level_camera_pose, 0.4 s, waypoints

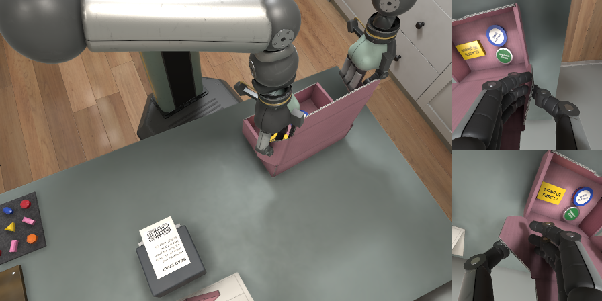R 107 652 325, 14 98 -10, 59 -1 80, 20, tips 0 -27 145, 23 14 146, 0 10 147, -23 19 147. L 307 650 456, 5 98 -18, 97 0 25, 0, tips 0 12 144, 23 -1 144, 0 -3 145, -23 -6 147. Base. Camera 835, 0 91 42, 100 0 0
R527663331514598490559499580020t500500500i500500500m500500500r500500500 L577663364505598482597500525000t500500500i500500500m500500500r500500500 B500500500

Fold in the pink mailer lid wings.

R530663334508598485588500548013t500501500i500494500m500494500 L573663362512598486577499563000t500474485i500510495m500513494r500517491
